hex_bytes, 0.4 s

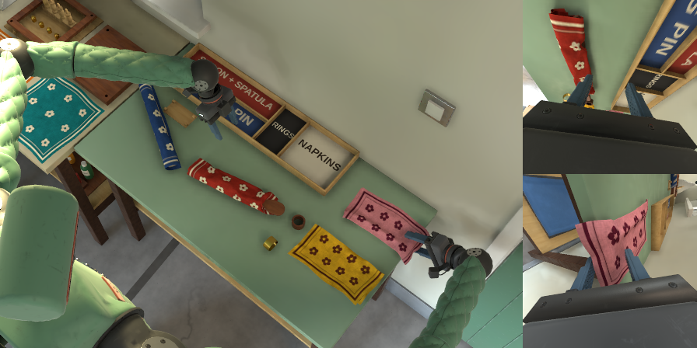R 447 1808 737, -64 55 53, -42 -83 36, 52. L -98 1667 1040, 27 94 -22, 64 0 77, 60. Base. Camera 1809, 0 88 47, 100 0 0

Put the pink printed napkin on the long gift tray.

7FB7FE7B080D7F77F7989800800800800800800751800800800
